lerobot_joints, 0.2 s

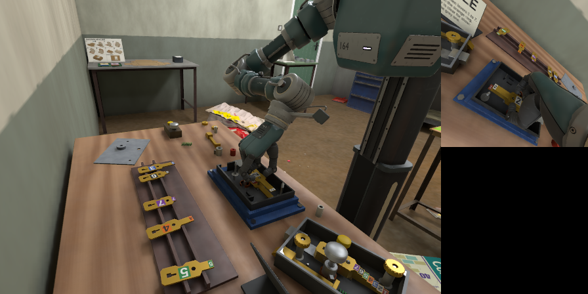R joints 45 26 -94 128 11 -89 82, 318 72 33, -7 3 -100, 95 31 -6, 13, tips 18 27 106, 17 66 108, 6 45 63, -10 43 56, -22 42 50. Torso joints 813. Base. Camera 508 532 361, -17 -88 -45, -98 17 4
{"j1.pos": 45.4, "j2.pos": 26.0, "j3.pos": -94.0, "j4.pos": 128.2, "j5.pos": 10.8, "j6.pos": -89.0, "j7.pos": 82.2, "grip.pos": 14, "thumb_x.pos": 18.4, "thumb_y.pos": 27.3, "thumb_z.pos": 106.3, "index_x.pos": 17.3, "index_y.pos": 66.0, "index_z.pos": 107.9, "middle_x.pos": 6.4, "middle_y.pos": 44.8, "middle_z.pos": 63.1, "ring_x.pos": -10.1, "ring_y.pos": 42.6, "ring_z.pos": 55.7, "little_x.pos": -22.0, "little_y.pos": 42.1, "little_z.pos": 50.4, "t1.pos": 813.4, "forward.pos": 0.0, "left.pos": 0.0, "turn_left.pos": 0.0}

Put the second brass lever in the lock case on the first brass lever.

{"j1.pos": 45.3, "j2.pos": 26.1, "j3.pos": -94.1, "j4.pos": 128.1, "j5.pos": 10.7, "j6.pos": -88.7, "j7.pos": 82.2, "grip.pos": 0, "thumb_x.pos": 17.4, "thumb_y.pos": 34.3, "thumb_z.pos": 103.3, "index_x.pos": 18.7, "index_y.pos": 57.8, "index_z.pos": 104.6, "middle_x.pos": 6.4, "middle_y.pos": 44.9, "middle_z.pos": 63.1, "ring_x.pos": -10.6, "ring_y.pos": 42.1, "ring_z.pos": 56.3, "little_x.pos": -21.6, "little_y.pos": 42.1, "little_z.pos": 50.4, "t1.pos": 813.4, "forward.pos": -0.1, "left.pos": -0.1, "turn_left.pos": 0.0}
